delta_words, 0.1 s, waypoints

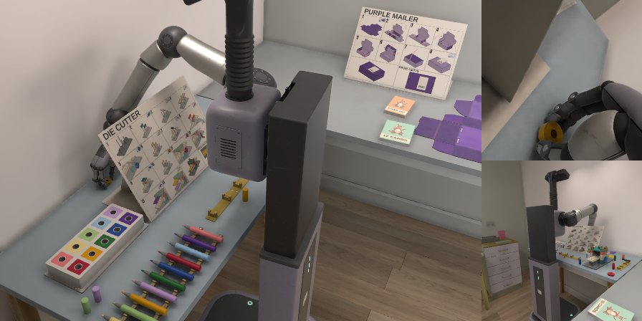R -414 992 1254, 0 100 0, -52 0 -85, 18, tips 13 23 104, 20 53 105, 5 54 105, -8 36 47. Base. Camera 1007, 0 59 81, 100 0 0

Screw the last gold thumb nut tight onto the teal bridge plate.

R right 1 up 11 away 4 tipaway 0 close 15t502515496i499491497m501494498r500501499 B500500500
